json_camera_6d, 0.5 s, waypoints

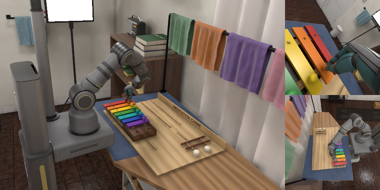R -84 26 1615, -4 89 45, -72 -34 60, 0, tips 12 33 105, 14 41 105, 5 37 57. Base. Camera 838, 4 -90 -44
{"arm": {"position": [-0.084, 0.026, 1.615], "rotation": [-0.690, 0.298, -0.660, -0.722, -0.339, 0.603], "gripper": 0.000, "thumb": [0.012, 0.033, 0.105], "index": [0.014, 0.041, 0.105], "middle": [0.005, 0.037, 0.057]}, "base": [0.000, 0.000, 0.000]}

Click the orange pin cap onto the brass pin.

{"arm": {"position": [-0.067, 0.034, 1.581], "rotation": [-0.729, 0.270, -0.628, -0.682, -0.350, 0.642], "gripper": 0.000, "thumb": [0.013, 0.038, 0.103], "index": [0.015, 0.037, 0.103], "middle": [0.005, 0.037, 0.057]}, "base": [0.000, 0.000, 0.000]}
